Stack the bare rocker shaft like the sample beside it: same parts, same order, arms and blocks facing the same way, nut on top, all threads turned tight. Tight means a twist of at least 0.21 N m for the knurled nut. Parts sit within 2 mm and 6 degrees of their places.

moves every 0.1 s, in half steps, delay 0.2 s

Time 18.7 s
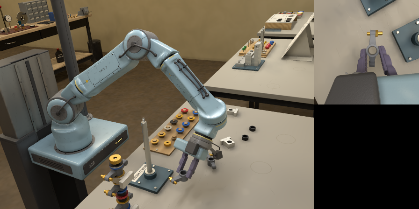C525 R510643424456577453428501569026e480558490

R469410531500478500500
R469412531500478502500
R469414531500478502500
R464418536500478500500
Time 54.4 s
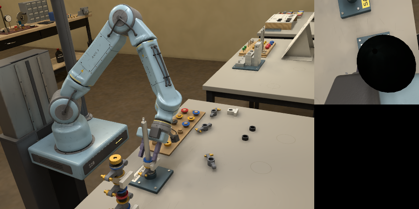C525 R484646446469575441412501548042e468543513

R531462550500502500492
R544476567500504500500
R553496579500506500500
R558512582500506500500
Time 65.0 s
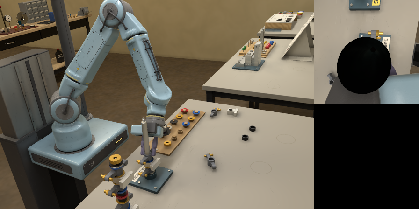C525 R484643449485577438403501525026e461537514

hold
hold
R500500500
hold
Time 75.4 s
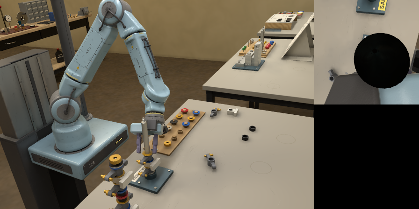C525 R485640448491574434401501515042e459536517

R516458547500500500491
R538468559500496500500
R557488562500492500500
R573506560500486500500
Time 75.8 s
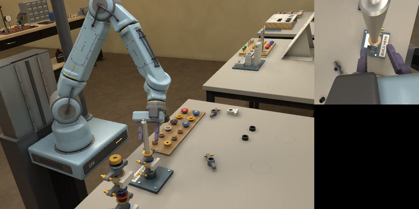C525 R488632457491574434401501515040e451531519

R579518558500480500500
R582524556500476500500
R584526553502474500500
R586526553502472500500
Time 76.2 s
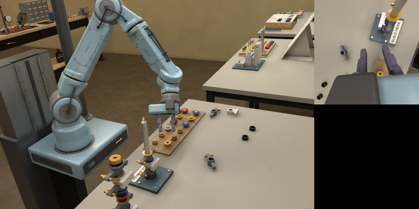C525 R504634470499574433400501503033e454534524

R585526549502472500500
R586528548502470500500
R586528548502470500500
R586526548500470500500
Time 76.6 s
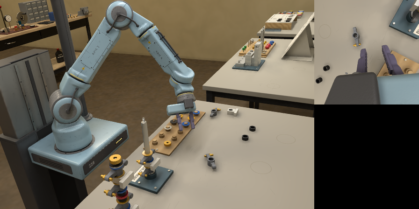C525 R523639482513575435402501482033e462541529

R587526550500470500500
R587526550502472500500
R585526549502472500500
R585526551502472500500
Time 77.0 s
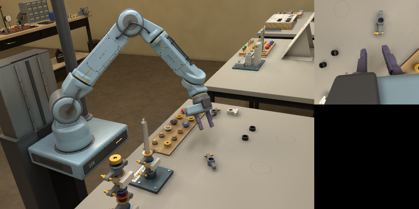C525 R542645493526575440408501461033e470549532

R586524553502474500500
R586526548500474500500
R583530541500476500500
R565528529500484500500
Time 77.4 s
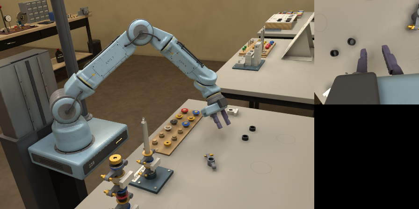C525 R561650504538576447418501443033e478559533

R547524515500490500500
R524514506502494500500
hold
hold
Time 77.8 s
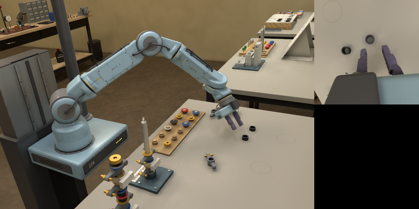C525 R573656510543576451425500434033e485570532

hold
R512518489
R521534478
R523538476
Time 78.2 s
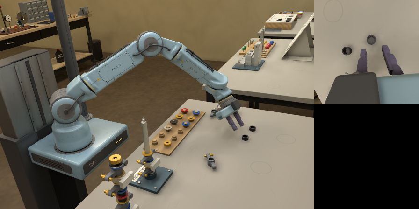C525 R574656509543576452425501434033e485570531

R517530479
R509520487
R504510493
hold
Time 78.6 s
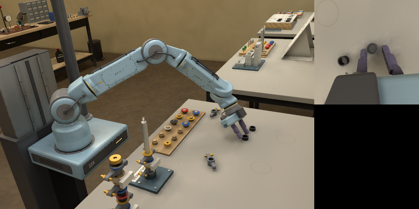C525 R578664505543576452425501434033e490577529

hold
R500502498500500500483
hold
hold
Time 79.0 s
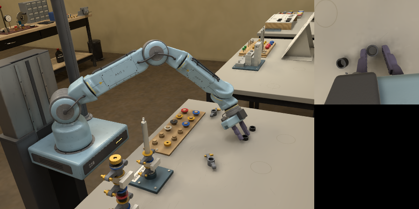C525 R578664504543576452425501434033e490578528

hold
hold
hold
R500484500
R498468499
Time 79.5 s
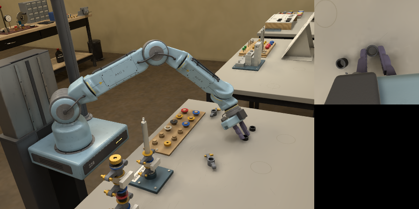C525 R578665504543576452425501434025e490578528

R483448490500506500500
R468436479500512500500e473444490
R449434470500520500500e466436490
R436440458498526500500
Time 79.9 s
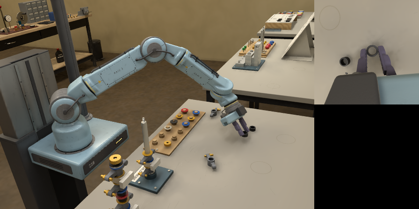C525 R577658503542576451424501435025e488573527

R427444455498528500500
R420450454500530500500
R420452454500532500500
R420452452500534502500
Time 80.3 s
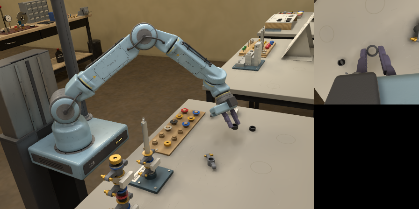C525 R564645495534576444414501449025e480560526

R420450454500534502500
R418450455500534500500
R416452455500536500500
R418452455500536500500
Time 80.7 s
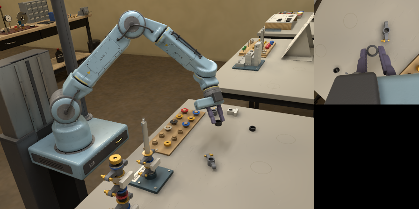C525 R546634485519576438404501472025e471548524

R418452455499536502500
R418452455499536502500
R420452454500534500500
R420452452500534500500
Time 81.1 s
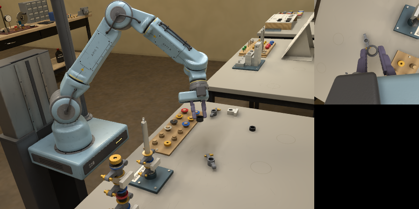C525 R528624475503576436400502497025e462539522

R420452454500532500500
R422452454500532502500
R422452454500532502500
R422454452500530500500
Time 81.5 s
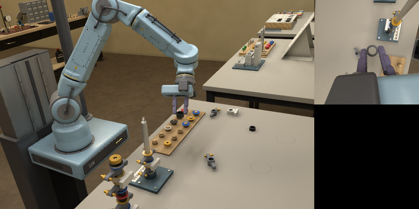C525 R511614465487577437402502522025e452531517

R422462452498526500500
R421470450498524500500
R436488458500514500500
R456502472
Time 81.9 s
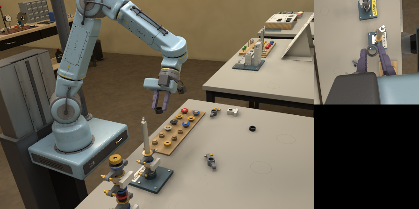C525 R493604455474577442409502542025e442525512

R478506487
R493502496
hold
hold
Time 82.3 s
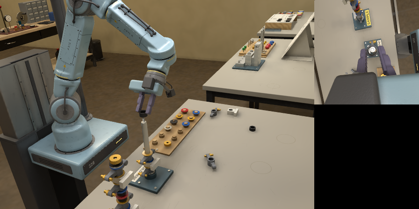C525 R483603448470577443412501548025e436523509

R502514500
R501528498
R500526500
R500518500
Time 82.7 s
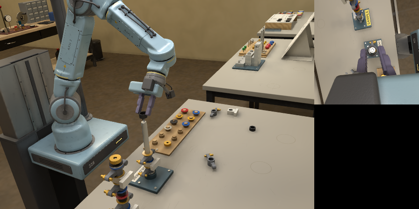C525 R483605448470577443412502548025e437523509

R500514500
R500512500
R500508500
hold
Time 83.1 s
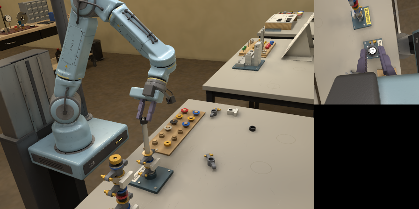C525 R483610448470577443412501548025e440524509

R500500500
hold
R500502500
R500518500
R500536500
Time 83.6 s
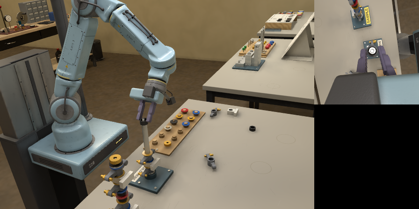C525 R483610448470577443412502548025e440525509

R500556500
R500570500
R500576500
R500576502500500500500
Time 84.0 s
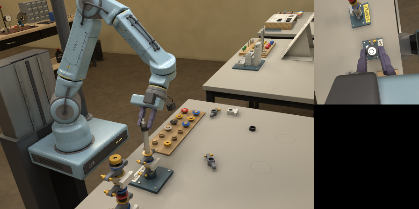C525 R483618448470577443412502548025e445527510

R500568500
R500554500
R500530500
R500512500500500500510
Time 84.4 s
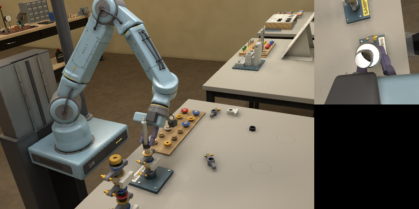C525 R483634448470576443412501548025e457534511

R502504500500500500508
R504500499
R504498499
hold
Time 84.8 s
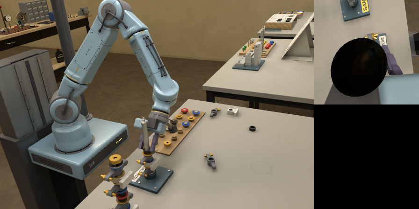C525 R483638448470577443412501548035e460536511

hold
hold
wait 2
R504488509
R512474522
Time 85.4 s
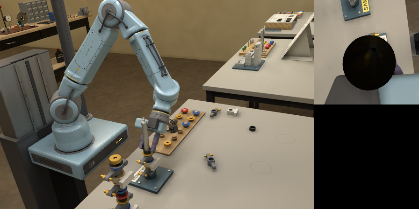C525 R484638447470577443412502548033e460536511

R521462540
R525462558500498500509e471482516
R532474578
R534494593500498500500
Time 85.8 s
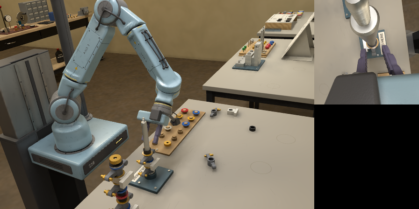C525 R487632454470577443412502548033e457534513

R535508598499496502500
R533514599
R533518599500496500500
R533520597500494500500
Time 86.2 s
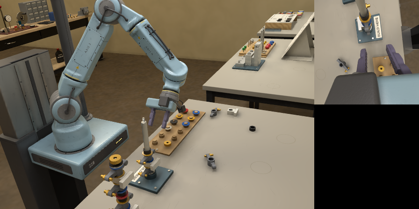C525 R494631474471576442411501546042e455534520

R531518599
R531518599500496500500
R533520599500494500500
R533522599500494500500
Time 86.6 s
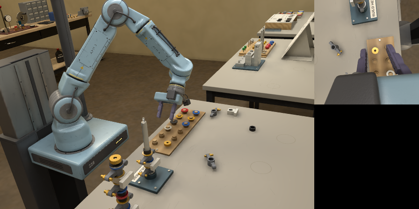C525 R502635496473576441410501543042e457538531

R531522599498494500500
R531522597
R533522597500496500500
R533522599500494500500
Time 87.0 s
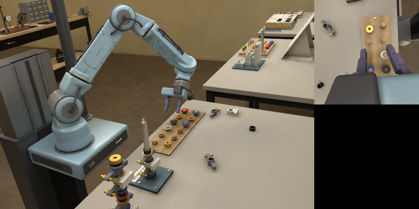C525 R508639518475575439408501539042e461545542

R533520597500494500500
R531520599500494500500
R533520599
R533518597498496500500
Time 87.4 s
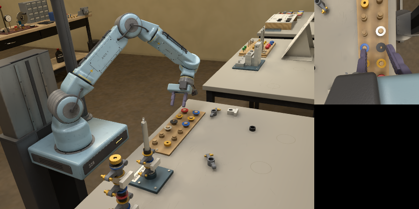C525 R516643539477575438407501536042e464555552

R531522597
R529528592500496500500
R524534568
R515534542
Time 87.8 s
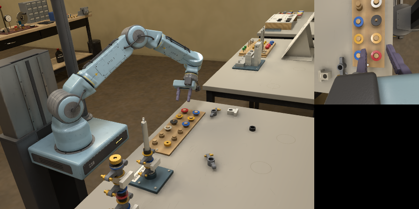C525 R523648561479575437406501533042e468569563

R507520519
R502508508
hold
hold
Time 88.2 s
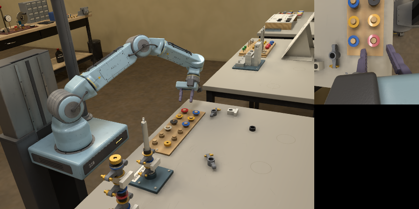C525 R525653570479575437405501532042e471581568

R496516483
R490532468
R490536468e505492488
R492528475e507494488
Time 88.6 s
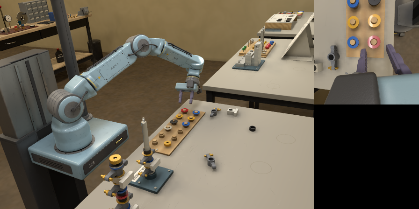C525 R525656567479575437405501532042e471581567

R494518483
R494508493
hold
hold
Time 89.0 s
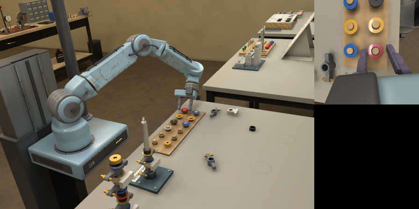C525 R523661562479575437405501532042e472580565

R500500500500500500483
hold
hold
hold
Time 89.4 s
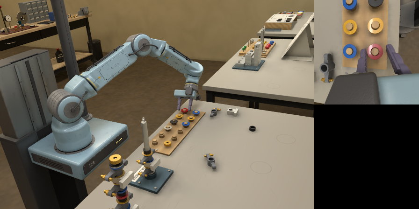C525 R523661562479575437405501532039e472579565

hold
hold
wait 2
R500486500
R500468498
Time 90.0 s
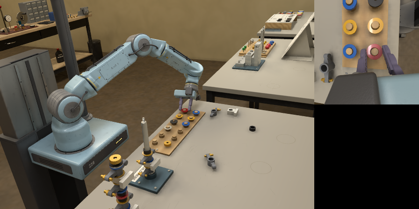C525 R523661562479575437405501532034e472579565

R493450481
R486442462
R481440441
R476446423
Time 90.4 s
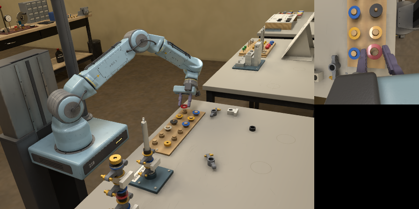C525 R522653560480575437405501532034e470574564

R474452414
R472458414
R470460415
R470458413
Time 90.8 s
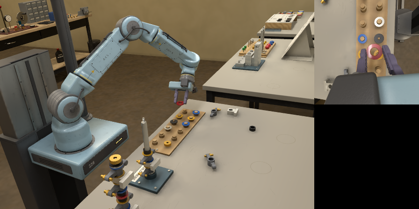C525 R516642543480575437405501532034e465559556

R472458412
R472460414
R470460413
R470460415
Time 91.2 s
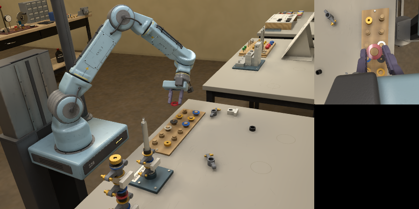C525 R510633524479575437405501532034e459546546

R472460414
R472460414
R472458414
R472458412
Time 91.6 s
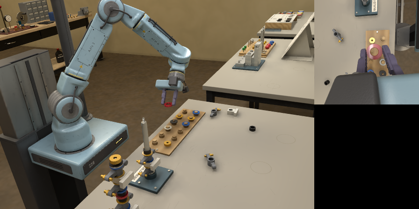C525 R503625505479575437405501532034e452536536

R472458412
R472460414
R472458414
R472458412
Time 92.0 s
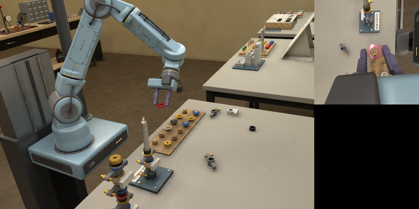C525 R497616485479575437405501532034e445529526

R472460412
R472464412
R471470410
R472478412
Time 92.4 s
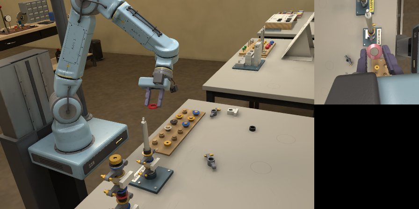C525 R491607466479575437405501532034e437524516

R476492428
R483504451
R492506475
hold
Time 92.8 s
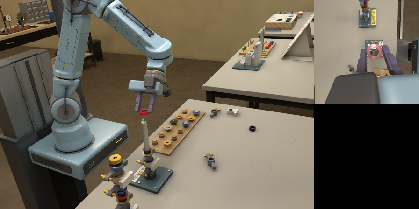C525 R485604449479575437405501533034e433522510

hold
hold
R500516500
R500528500
R502528500
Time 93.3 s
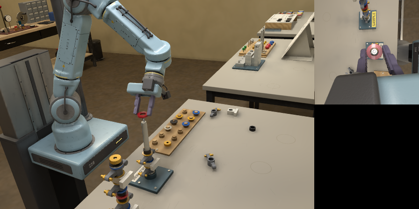C525 R484604447479574437405501533034e434522509

R500518500
R500514500
R500512500
R500508500
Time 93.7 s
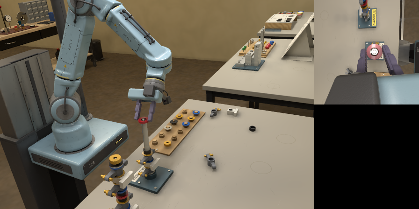C525 R484610447479574437405501532034e437523509

hold
hold
hold
R500514500
R500530500
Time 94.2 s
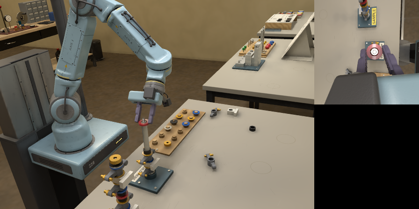C525 R484611447479574437405501533034e438524510

R500550500
R500564500
R500570500
R500570500
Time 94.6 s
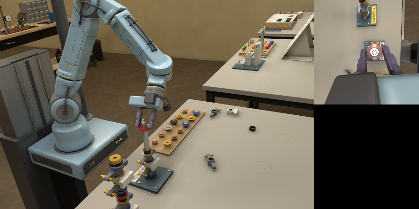C525 R484618447479574437406501533033e443526510

R500558500
R500546500
R500528500
R500510500500500500510
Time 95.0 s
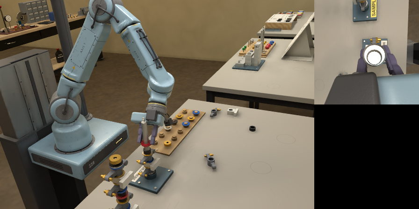C525 R484632447479574436405501533033e454532512

R502502500500500500509
R504500499
hold
hold
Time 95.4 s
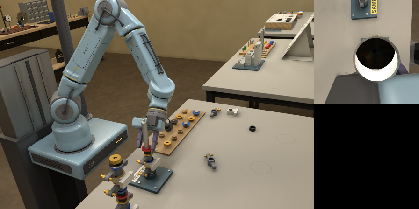C525 R484636447479574436405501533043e457534512

hold
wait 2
R505488511
R510474524500498500500
R516458539500494500500
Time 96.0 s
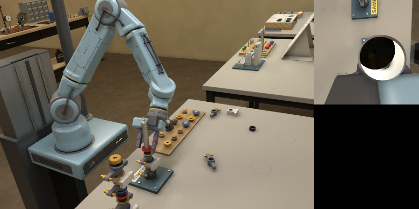C525 R485636447479574436405501533042e457534512

R525452551500490500491
R545466565500482500500
R564486573500474500500
R576504572500470500500
